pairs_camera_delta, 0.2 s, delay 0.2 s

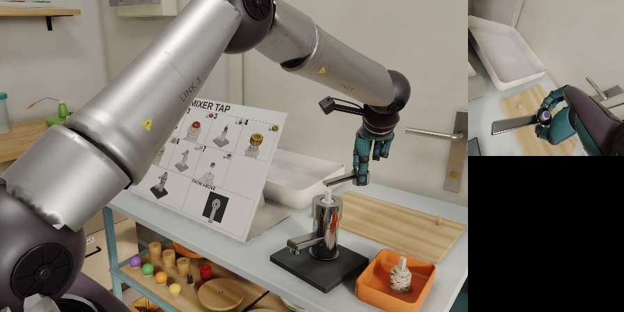R 283 37 883, -1 93 37, 25 -36 90, 32, tips 16 20 124, 24 68 125, 6 67 126, -10 43 56, -22 42 51. Base. Camera 462, -1 -95 -32

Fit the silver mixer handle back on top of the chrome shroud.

position x=-58 y=-14 z=-84 rotation rx=-0.8 ry=-11.3 rz=+1.2 grip=-15 thumb thumb_x=+0 thumb_y=+11 thumb_z=-2 index index_x=+0 index_y=-5 index_z=-1 middle middle_x=+0 middle_y=-7 middle_z=-2 ring ring_x=+0 ring_y=+0 ring_z=+0 little little_x=+0 little_y=+0 little_z=+0 | base forward=+0 left=+0 turn_left=+0.0
